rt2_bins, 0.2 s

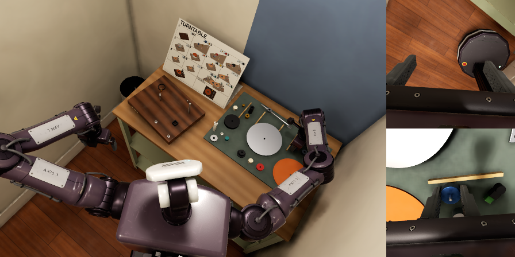R 557 -498 31, 0 0 -100, 86 -52 0, 30. L 328 366 191, 0 0 -100, 0 -100 0, 110. Base. Camera -111 -23 1293, 47 2 -88, 16 -99 6

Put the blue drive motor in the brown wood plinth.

0 126 143 146 128 128 121 207 128 128 128 128 128 128 0 128 128 128
